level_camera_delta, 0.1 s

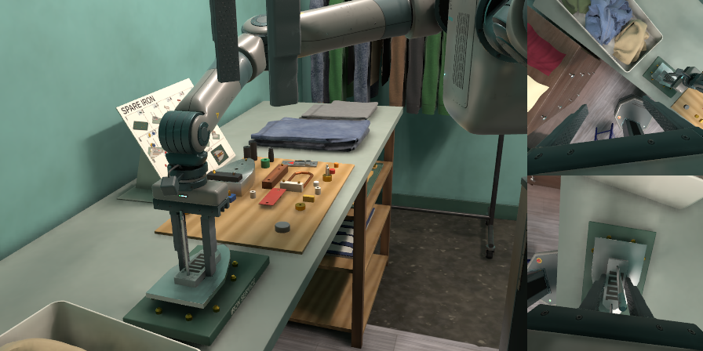R -145 498 853, 0 100 0, -93 0 35, 43. L -15 96 526, 0 100 0, -41 0 91, 128. Base. Camera 565, -2 35 94, 100 4 0

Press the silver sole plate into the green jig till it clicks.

R501513502500500500488 L500500500 B500500500
